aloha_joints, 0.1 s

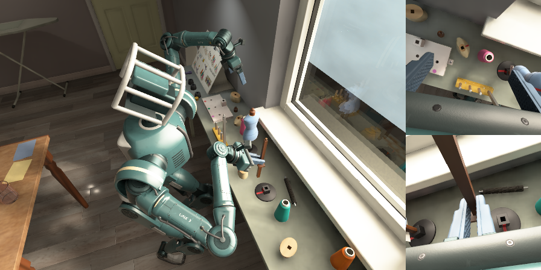R joints 77 23 -76 130 -150 90 74, 440 27 180, 77 36 -53, 40 -91 -3, 10. L joints 29 129 2 119 -59 89 57, 305 404 334, 29 19 -94, 56 -83 1, 110. Torso joints 263. Base. Camera 391 -597 941, -20 68 -71, 98 20 -8
[0.507, 2.256, 0.039, 2.073, -1.028, 1.557, 0.987, 1.00, 1.343, 0.403, -1.325, 2.270, -2.626, 1.563, 1.299, 0.09, 0.263, 0.000, 0.000, 0.000]

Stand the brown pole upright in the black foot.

[0.508, 2.255, 0.038, 2.073, -1.028, 1.557, 0.987, 1.00, 1.341, 0.403, -1.358, 2.279, -2.676, 1.563, 1.288, 0.00, 0.263, 0.000, 0.000, 0.000]
